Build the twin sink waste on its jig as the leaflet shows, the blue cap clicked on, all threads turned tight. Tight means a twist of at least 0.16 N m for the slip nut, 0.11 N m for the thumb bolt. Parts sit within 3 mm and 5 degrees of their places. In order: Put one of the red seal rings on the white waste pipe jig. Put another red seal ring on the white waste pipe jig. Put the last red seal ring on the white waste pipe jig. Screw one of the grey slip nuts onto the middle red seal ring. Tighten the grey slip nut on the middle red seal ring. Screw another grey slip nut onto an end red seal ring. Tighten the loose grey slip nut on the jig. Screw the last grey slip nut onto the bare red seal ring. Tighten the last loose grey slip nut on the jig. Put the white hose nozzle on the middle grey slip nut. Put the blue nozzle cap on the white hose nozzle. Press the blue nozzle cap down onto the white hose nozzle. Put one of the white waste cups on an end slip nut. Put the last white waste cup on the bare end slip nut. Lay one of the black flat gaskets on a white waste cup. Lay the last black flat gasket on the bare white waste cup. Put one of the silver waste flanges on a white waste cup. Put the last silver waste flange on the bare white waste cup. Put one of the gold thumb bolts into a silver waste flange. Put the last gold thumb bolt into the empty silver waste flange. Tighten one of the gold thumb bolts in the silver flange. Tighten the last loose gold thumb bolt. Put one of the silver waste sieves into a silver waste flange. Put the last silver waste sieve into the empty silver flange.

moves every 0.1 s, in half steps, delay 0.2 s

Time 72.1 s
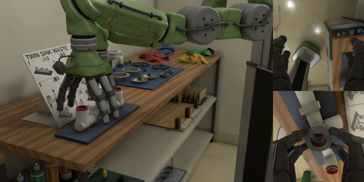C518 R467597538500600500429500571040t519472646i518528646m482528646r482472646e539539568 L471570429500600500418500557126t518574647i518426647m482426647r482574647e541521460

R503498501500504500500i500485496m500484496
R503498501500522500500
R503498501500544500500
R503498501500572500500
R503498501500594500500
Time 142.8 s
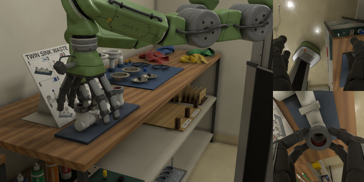C518 R454597510500600500555500416038t519474646i518527646m482528646r482472646e521536549 L471570429500600500418500557126t518574647i518426647m482426647r482574647e541523460

R499502504498612501500i502484495m502483496r502515496
R499502504500612500500i502484495m502484496r502515496
R498502507500612500500i502484496m502484496r502515496
R498502507500612500500i502484496m502484496r502515496
R500502506500610500500i502484496m502484496r502515496
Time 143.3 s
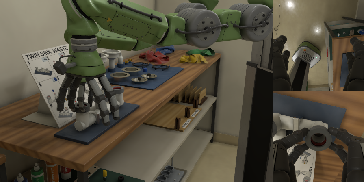C518 R454597510500600500457500410038t519473646i518527646m482528646r482472646e520539549 L471570429500600500418500557126t518574647i518426647m482426647r482574647e541523460

R500502506501606502500i502484496m502484496r502515496
R500502506501588502500i502484496m502484496r502515496
R500502506500564500500t499507498i502488497m502488497r502512497
R501502508500536500500t500503499i501496499m501496499r501504499
R501502508500516500500t501500500i500501500m500501500r500501500
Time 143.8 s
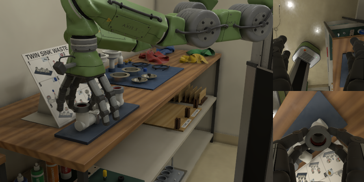C518 R453597510500600500402500479038t519473646i518526646m482527646r482471646e520540549 L471570429500600500418500557126t518574647i518426647m482426647r482574647e541523460

R502502508500500500500t500499500i500502500m500502500r500499500
R502502508500486500500t500499500i500502500m500502500r500499500
R502502506500460500500t499498500i500502500m500503500r500498500
R501500504500436500500t499495500i500506500m500505500r500495500
R503498503501414502500t499494500i500507500m500505500
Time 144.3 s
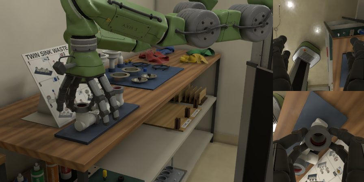C518 R453597510500600500402500481044t519470646i518529646m482529646r482470646e520540549 L471570429500600500418500557126t518574647i518426647m482426647r482574647e541523460

R503496503500402500500t500495500i500505500
R503496501500398500500t500498500
R503498503500396500500i500500501m500501501
R503498503500394500500
R503498503500394500500
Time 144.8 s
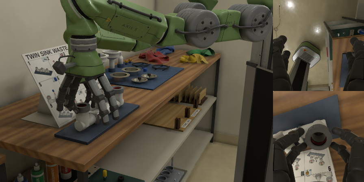C518 R453597510500600500449500414056t518464646i518535646m482534646r482465646e520539549 L471570429500600500418500557126t518574647i518426647m482426647r482574647e541523460

R503498501500396500500
R503498501500396500500
R503498503500396500500
R503498503500396500500
R503498503500396500500
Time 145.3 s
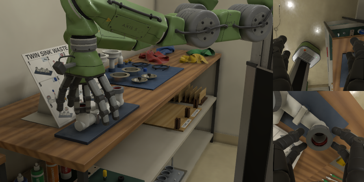C518 R453597510500600500544500410056t518464646i518535647m482535647r482465646e521537549 L471570429500600500418500557126t518574647i518426647m482426647r482574647e541523460

R503498501500396500500
R503498501500396500500
R503498503500396500500
R503498503500396500500
R503498503500396500500
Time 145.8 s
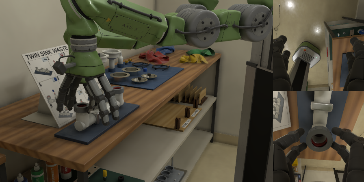C518 R453597510500600500599500486056t518464646i518535647m482535647r482465646e520535549 L471570429500600500418500557126t518574647i518426647m482426647r482574647e541523460

R503498503500394500500
R503498503500396500500
R503498501500396500500
R503498501498396501500
R503498503498396501500
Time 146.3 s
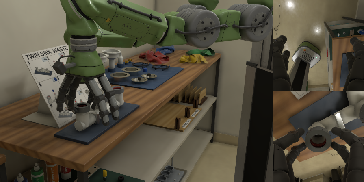C518 R453597510500600501567499574056t518464646i518535647m482535647r482465646e520532549 L471570429500600500418500557126t518574647i518426647m482426647r482574647e541523460

R503498503500396500500
R501498504500396500500
R503498501500396500500
R503498503500396500500e496496499
R503498503500398500500
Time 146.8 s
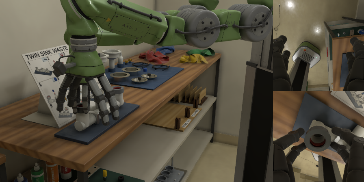C518 R453597510500600500476500597056t518464646i518535647m482535647r482465646e520529549 L471570429500600500418500557126t518574647i518426647m482426647r482574647e541523460

R503498503500412500500
R503496501500432500500t500502501i500497500m500497500r500502501e496500499 Le496494499
R503498503500456500500t500508501i500495500m500495500r500504501
R503498503500476500500t500507500i500495499m500495499r500505500
R503498503500490500500t500506500i500494500m500495500r500505500
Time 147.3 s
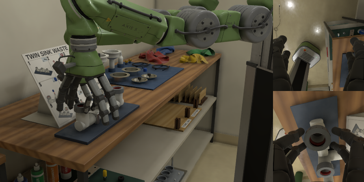C518 R453597510500600500414500551053t518465647i518534647m482534647r482466647e520529549 L471570429500600500418500557126t518574647i518426647m482426647r482574647e541523460

Rt500500499i500495500m500495500r500505500
Rt500503499i500497499m500497499r500504499
Rt500508498i500492498m500492498r500509498
Rt500513497i500486496m500486496r500515496
Rt500513497i500485496m500486496r500516496
R501498504498512501500
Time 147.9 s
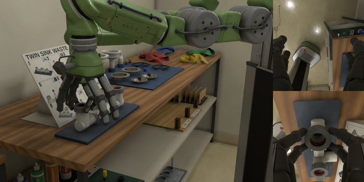C518 R453597510500600501411500545041t519471646i518527646m482526646r482471646e521529549 L471570429500600500418500557126t518574647i518426647m482426647r482574647e541523460

R501498504498532501500
R501498504500560500500r500515496
R501498504500586500500
R501498504500602500500
R501498504500608500500
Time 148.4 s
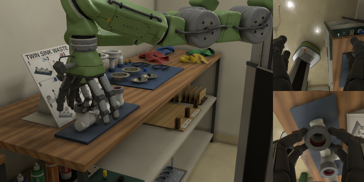C518 R454598510500600500436500577040t519471646i518527646m482526646r482472646e521531549 L471570429500600500418500557126t518574647i518426647m482426647r482574647e541523460

R499498504501610502500
R499498504501610502500
R499498504500610500500
R499498504500610500500
R499498504501610502500
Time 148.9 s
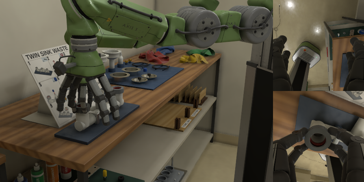C518 R454598510500600500532500595040t519471646i518527646m482526646r482472646e521535550 L471570429500600500418500557126t518574647i518426647m482426647r482574647e541523460

R499498504501608502500
R497498505500608500500
R497498505500610500500
R500498506500610500500
R500496506500608500500
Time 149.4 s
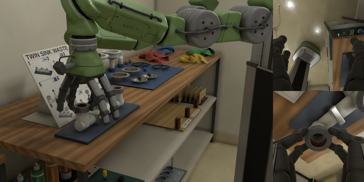C518 R454598510500600500597500523039t519472646i518527646m482527646r482473646e520537549 L471570429500600500418500557126t518574647i518426647m482426647r482574647e541523460

R500498506500608500500
R500498506501610502500
R500496506501610502500
R500496506500610500500i500484495m500485496
R500498506500610500500
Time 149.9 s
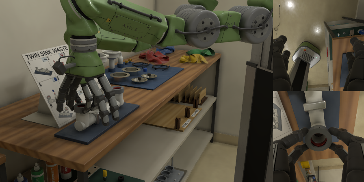C518 R453598510500600500571500430040t519473646i518528646m482527646r482473646e521540549 L471570429500600500418500557126t518574647i518426647m482426647r482574647e541523460

R502498506500608500500
R502496506500608500500
R502496506500610500500
R502496506500610500500
R502496506500608500500
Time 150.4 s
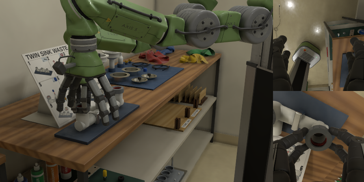C518 R453598510500600500478500402040t519473646i518528646m482527646r482473646e520541549 L471570429500600500418500557126t518574647i518426647m482426647r482574647e541523460

R502496506500608500500
R501496504500610500500
R501496504501598502500
R501496504501574502500
R501496504500548500500t500505498i500492498m500493498r500507498
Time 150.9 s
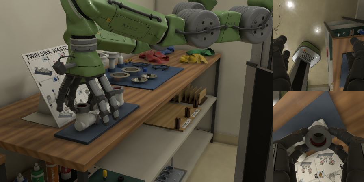C518 R453598510500600500407500464040t519472646i518528646m482527646r482473646e520542549 L471570429500600500418500557126t518574647i518426647m482426647r482574647e541523460

R501496504500524500500t499500500i500500501m500499500r500501500
R501496504500506500500t500499500i500501500m500501500r500499500
R501496504500494500500t500499500i500502500m500502500r500499500
R501498504498474501500t500499500i500502500m500502500r500499500
R501498504498446501500t500498500i500503500m500503500r500498500
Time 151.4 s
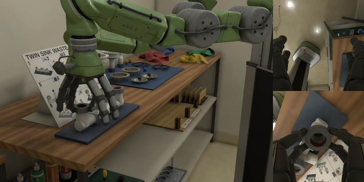C518 R453598510500600500401500483044t519470647i518529646m482528646r482470647e520542549 L471570429500600500418500557126t518574647i518426647m482426647r482574647e541523460

R504498505500424500500t500495500i500505500m500506500r500494500
R503498503500408500500t499495500
R503498501500398500500m500504501r500496500
R503498501500396500500t499499500i500502500
R505498503500396500500
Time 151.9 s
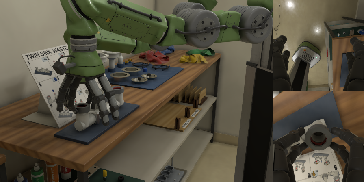C518 R453598510500600500437500422054t518464647i518534646m482534646r482465647e520541549 L471570429500600500418500557126t518574647i518426647m482426647r482574647e541523460

R505500503500396500500
R503498503500394500500
R501496504500394500500
R503498503500396500500
R503498501500396500500
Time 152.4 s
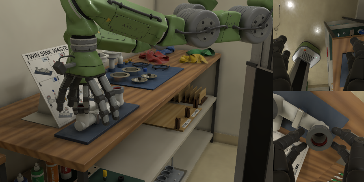C518 R453598511500600500530500404055t518464647i518535646m482535647r482465647e520540549 L471570429500600500418500557126t518574647i518426647m482426647r482574647e541523460

R503498501500396500500
R503496501501396502500
R503498503501396502500
R503498503500396500500
R503498503500396500500
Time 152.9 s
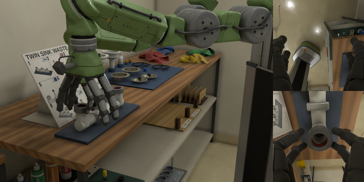C518 R453598510500600500596500471055t518464647i518535646m482535647r482465647e521539549 L471570429500600500418500557126t518574647i518426647m482426647r482574647e541523460

R503498503500396500500
R503498501500396500500
R503498501500394500500
R503498503500394500500
R503498503500396500500
